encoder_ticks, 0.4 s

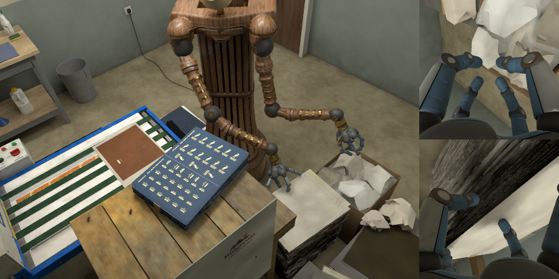R joints -29 44 -66 47 23 -51 42, 583 397 539, 35 30 -89, 68 57 46, 59, tips 0 -38 179, 146 0 158, 0 41 180, -146 0 157. L joints 36 9 30 104 -2 -76 41, 385 829 687, 26 50 -82, 36 -84 -40, 42, tips 0 31 179, 30 0 179, 0 -30 179, -32 0 179. Torso joints 273. Camera 1834 262 2322, -67 -16 -73, -13 99 -10
1718,2549,1293,2580,2308,1467,2526,59,0,-38,179,146,0,158,0,41,180,-146,0,157,2456,2145,2389,3227,2030,1178,2510,42,0,31,179,30,0,179,0,-30,179,-32,0,179,273

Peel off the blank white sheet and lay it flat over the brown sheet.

1771,2518,1258,2664,2281,1430,2551,45,0,-39,179,146,0,158,0,36,178,-146,0,158,2457,2145,2389,3226,2031,1180,2510,42,0,31,179,30,0,179,0,-30,179,-31,0,179,274
